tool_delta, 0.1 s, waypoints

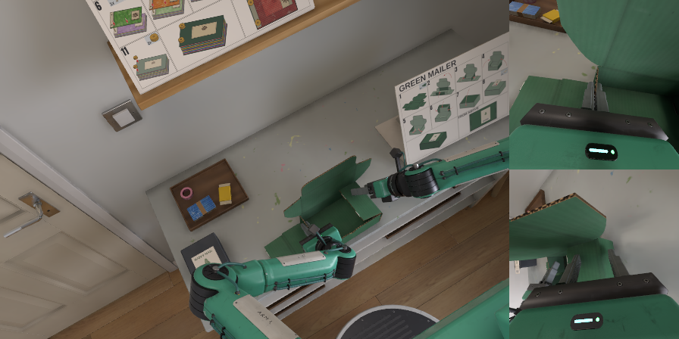R 185 1101 512, -64 72 27, 75 50 43, 54. L 3 1144 414, -41 57 71, 86 0 50, 2. Base. Camera 1186, -12 87 48, 99 14 0

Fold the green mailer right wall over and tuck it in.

R493501511484499490494 L495499506500499500498 B500500500
